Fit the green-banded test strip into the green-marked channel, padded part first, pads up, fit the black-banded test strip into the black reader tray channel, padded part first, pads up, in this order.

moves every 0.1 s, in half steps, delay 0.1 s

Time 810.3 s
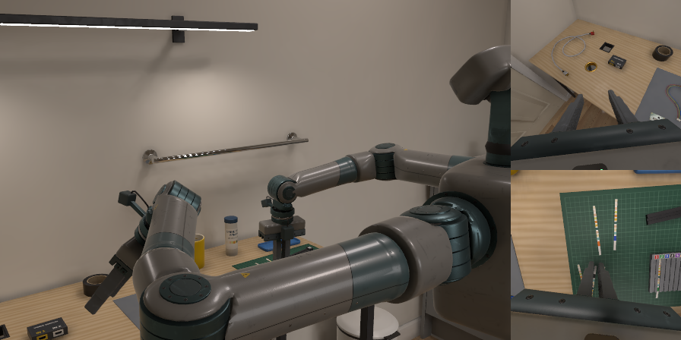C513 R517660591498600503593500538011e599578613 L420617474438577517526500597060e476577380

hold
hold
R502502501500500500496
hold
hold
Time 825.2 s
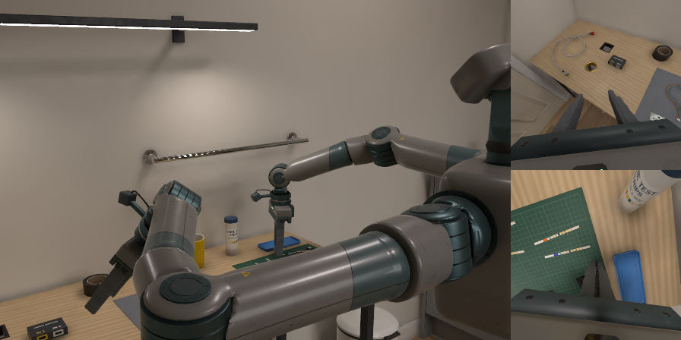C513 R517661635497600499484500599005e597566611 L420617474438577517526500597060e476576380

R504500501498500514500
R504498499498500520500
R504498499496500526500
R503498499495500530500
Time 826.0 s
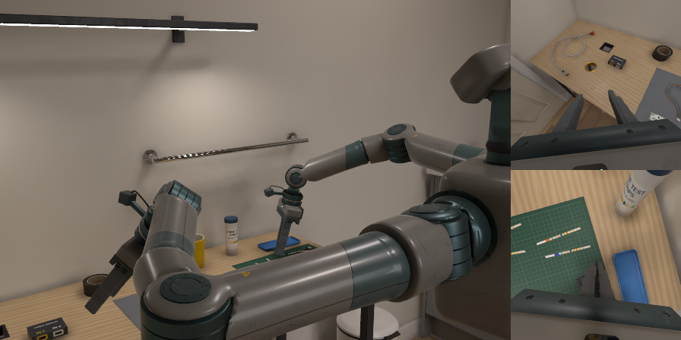C513 R518661636476597496484500599005e612566619 L420617474438577517526500597060e476576380

R504496499493500542500
R504496499493500542500
R504496499493500542500
R504496501492498544500
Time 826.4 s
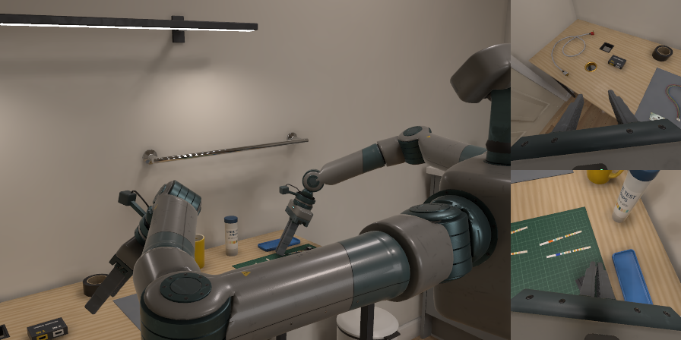C513 R518660635455589493484500599005e626569624 L420617474438577517526500597060e476576380

R506496500492500546500
R506494500492500546500
R506494500492500546500
R506494502492500546500
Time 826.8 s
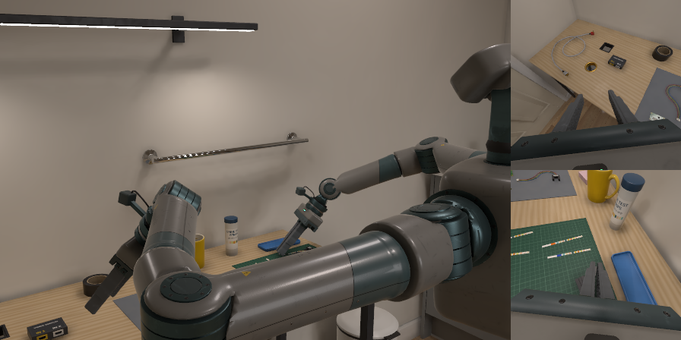C513 R518659635433573489483500599005e644582627 L420617474438577517526500597060e476576380

R506494502493500542500
R505496504495500530500
hold
hold
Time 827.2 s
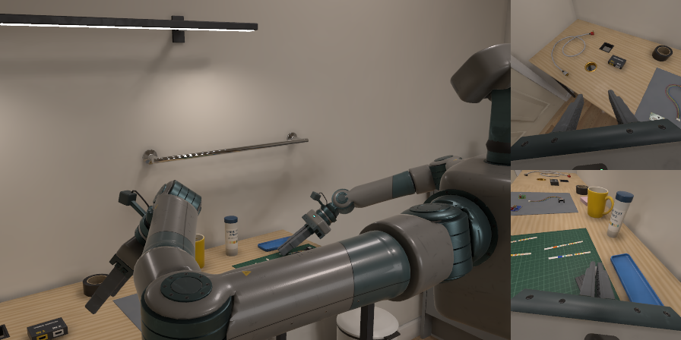C513 R519659635420558486483500599005e652593626 L420617475438577517526500597060e476576380

hold
hold
hold
hold
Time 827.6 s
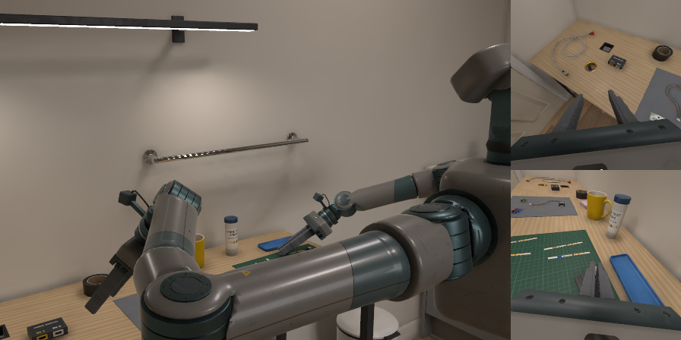C513 R519659636418556486483500599005e653595625 L420617475438577517526500597060e476576380

hold
R501498496
hold
hold
hold
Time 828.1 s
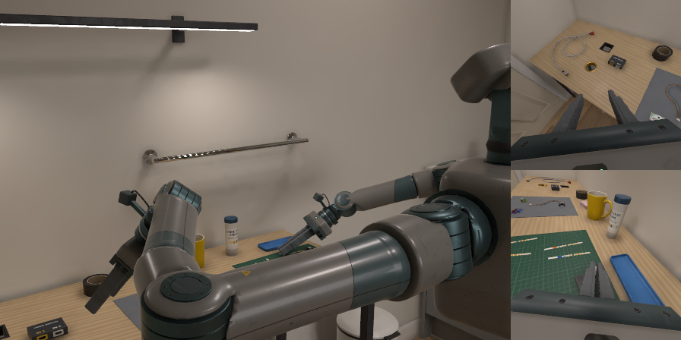C513 R519659636418556486483501599005e653595625 L420617475438577517526500597060e476576380

hold
R500498500500500500497
hold
hold
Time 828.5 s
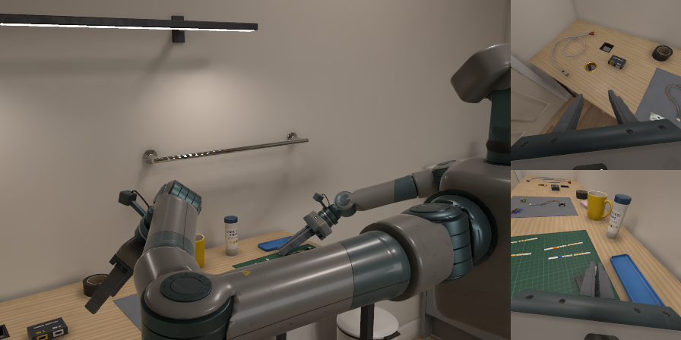C513 R519659636418556486483501599004e653595625 L420617474438577517526500597060e476576380

R503498499502500501505
hold
hold
hold
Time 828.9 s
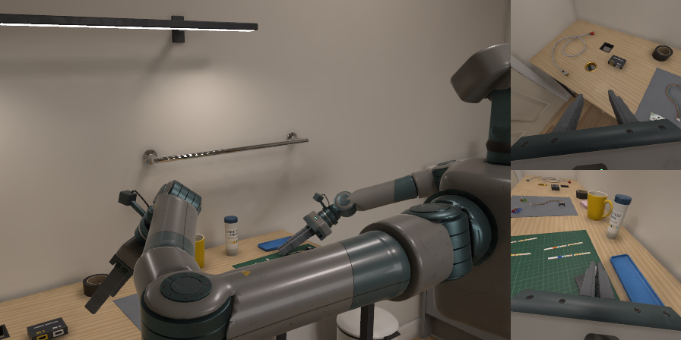C513 R519659636418556486483500599005e653595625 L420617475438577517526500597060e476576380

hold
hold
R501496498
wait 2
R503496499
hold
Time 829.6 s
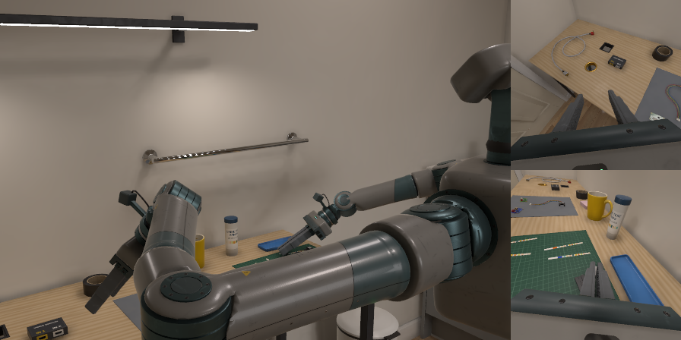C513 R519659636418556486483500599005e653595625 L420617475438577517526500597060e476576380

R502494501
hold
hold
hold
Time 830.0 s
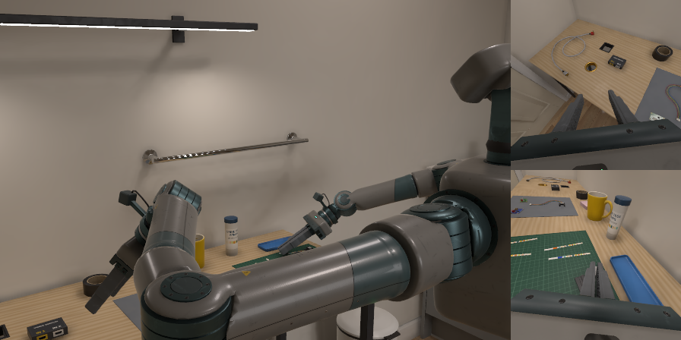C513 R519658636418556486483500599005e653594625 L420617475438577517526500597060e476576380

R501492496498498499500
R502486494499496497500e489488503
R502484492499492496500
R503482490502490494500
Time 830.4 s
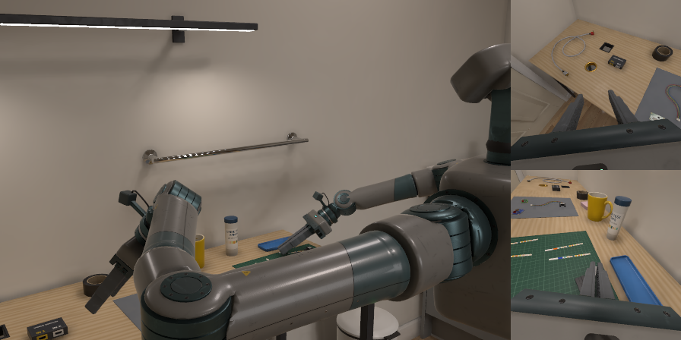C513 R519658635419556485482500598005e653594625 L420617475438577517526500597060e476576380

R504486489502486494500
R504486487502484494500
R505488485502480494500
R505488483502478492500
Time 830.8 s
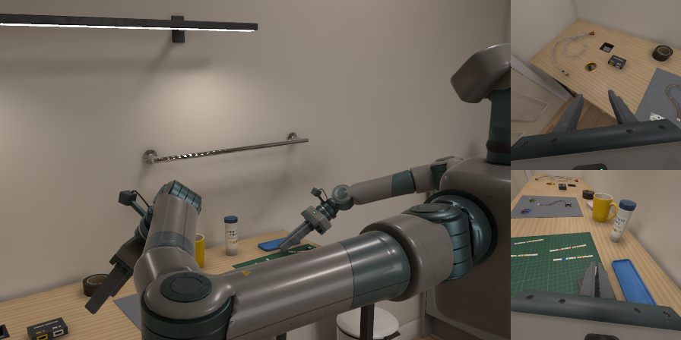C513 R519655634422559480476500597005e651592626 L420617474438577517526500597060e476576380

R506488481502476492500
R507490479503472490500
R509492478503470490500
R510494476503468490500
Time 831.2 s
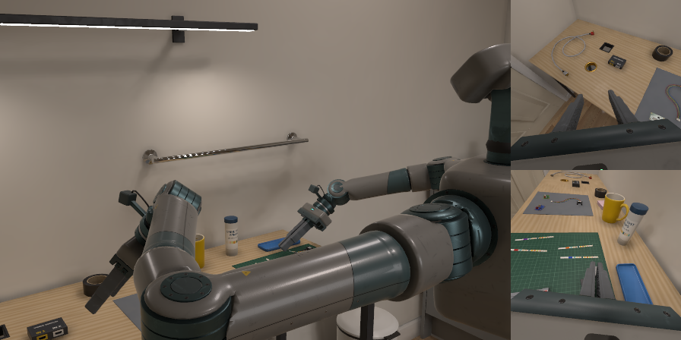C513 R520654631428563470461500592005e647592626 L420617475438577517526500597060e476576380

R512496476505468491500
R511496478504468493500
R512498483504472493500
R512498483504474495500e463494497
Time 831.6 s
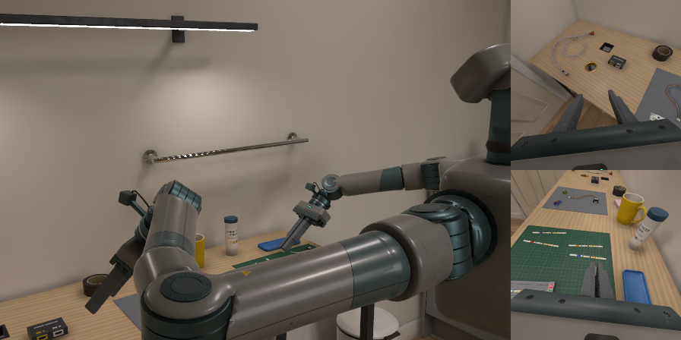C513 R521653628437567461448500585005e642592625 L420617475438577517526500597060e476576380

R511498485504476495490
hold
hold
hold
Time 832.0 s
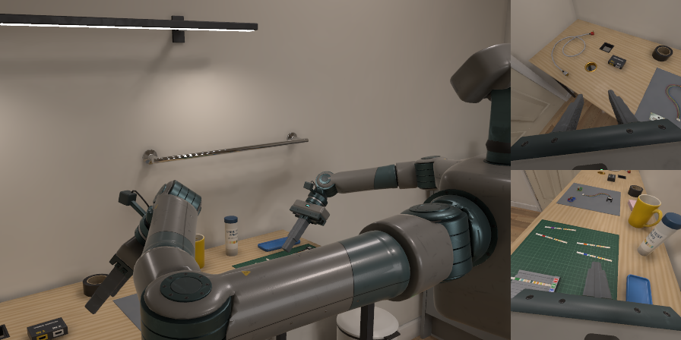C513 R522653625445569454436500577000e637590625 L420617474438577517526500597060e476576380

hold
hold
hold
hold
